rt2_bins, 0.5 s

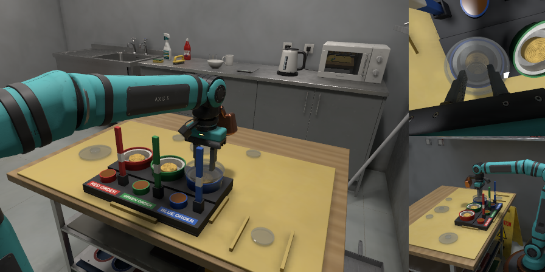R 521 -144 115, 0 0 -100, 11 99 0, 39. Camera -148 -383 527, 86 31 -41, 35 -94 2

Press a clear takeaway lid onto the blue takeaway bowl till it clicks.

0 128 128 111 128 128 128 169
